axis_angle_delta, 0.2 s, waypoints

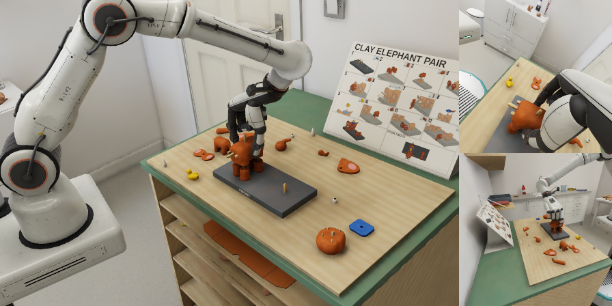R 572 -29 119, -15 -4 -99, -16 99 -2, 32, tips 21 30 177, 21 103 178, 9 64 89, -15 61 79, -31 60 72. Base. Camera 74 -935 730, 38 77 -52, 86 -50 -11

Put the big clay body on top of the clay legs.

position: 0.0 0.1 -0.4; rotation: 0.55 -0.82 0.17 0.2; gripper: 1.7; thumb: 0.2 3.2 -0.8; index: 0.4 -3.1 -0.8; middle: 0.0 0.0 0.0; ring: 0.0 0.0 0.0; little: 0.1 0.0 0.0
base: 0.0 0.0 0.0
